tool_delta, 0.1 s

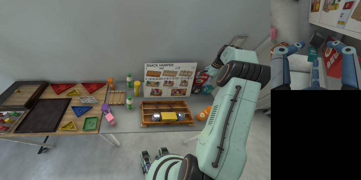R 560 535 521, 0 100 0, 32 0 95, 69, tips 0 -43 146, 37 21 147, -37 21 146. Base. Camera 1490, 0 78 63, 100 0 0

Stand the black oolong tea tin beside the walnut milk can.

R500502536499500500501t500500500i500500500m500500500 B500500500
